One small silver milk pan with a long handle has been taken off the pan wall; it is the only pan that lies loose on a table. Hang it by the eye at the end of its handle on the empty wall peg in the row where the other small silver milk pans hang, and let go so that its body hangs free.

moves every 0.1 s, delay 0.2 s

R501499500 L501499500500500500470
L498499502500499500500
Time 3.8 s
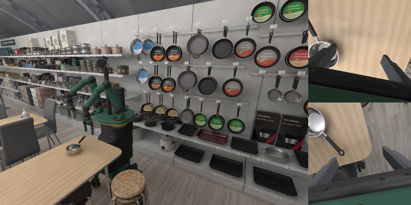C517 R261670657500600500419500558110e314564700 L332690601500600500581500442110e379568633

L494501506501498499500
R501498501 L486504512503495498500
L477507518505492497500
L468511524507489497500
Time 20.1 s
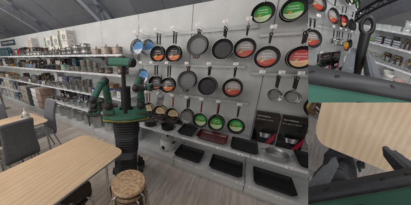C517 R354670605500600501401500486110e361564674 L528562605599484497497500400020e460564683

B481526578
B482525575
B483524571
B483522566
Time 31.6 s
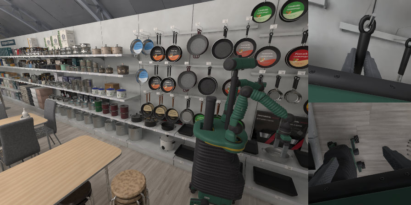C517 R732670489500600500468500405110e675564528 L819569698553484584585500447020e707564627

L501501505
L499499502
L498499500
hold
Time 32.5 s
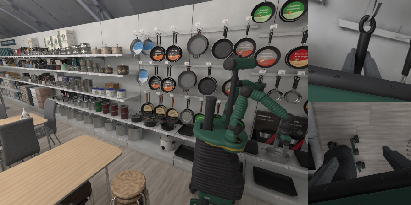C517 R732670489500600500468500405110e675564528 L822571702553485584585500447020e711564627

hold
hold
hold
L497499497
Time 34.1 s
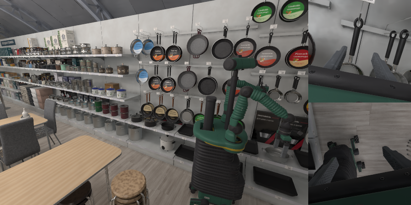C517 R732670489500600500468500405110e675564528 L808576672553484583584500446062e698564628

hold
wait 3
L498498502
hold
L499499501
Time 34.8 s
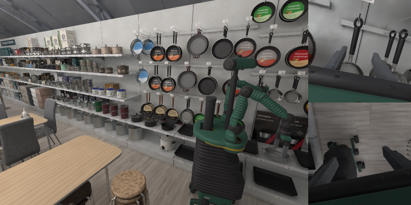C517 R732670489500600500468500405110e675564528 L808576671553484584585500447062e699564628

hold
hold
hold
hold
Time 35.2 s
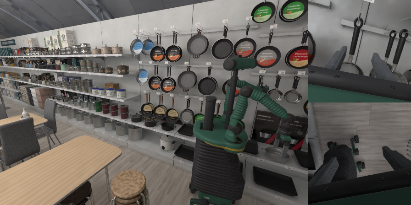C517 R732670489500600500468500405110e675564528 L808576672553484584585500447062e699564628

hold
hold
hold
hold
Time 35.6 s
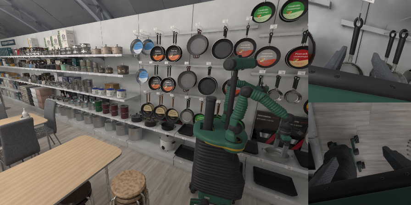C517 R732670489500600500468500405110e675564528 L808576672553484584585500447062e699564628

hold
hold
hold
hold
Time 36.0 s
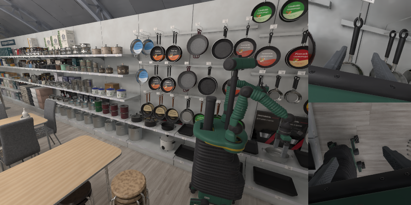C517 R732670489500600500468500405110e675564528 L808576672553484584585500447062e699564628

done
